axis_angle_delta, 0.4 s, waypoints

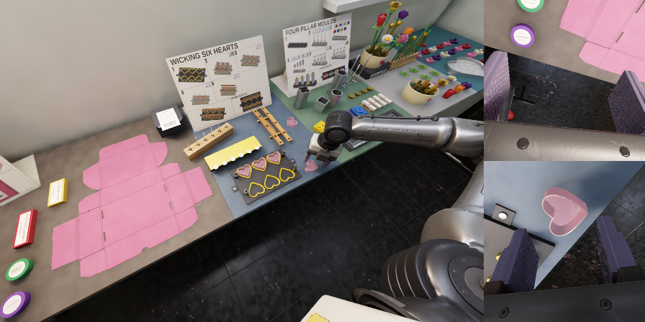R 327 -477 847, 1 0 -100, -86 -51 -1, 56. L 620 407 1043, 0 0 -100, 0 -100 0, 94. Camera 215 -42 1399, 42 -32 -85, -61 -79 0

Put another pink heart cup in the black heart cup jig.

right position: -0.1 0.0 -4.1; rotation: -0.77 0.61 0.16 0.6
left position: 0.0 0.0 0.0
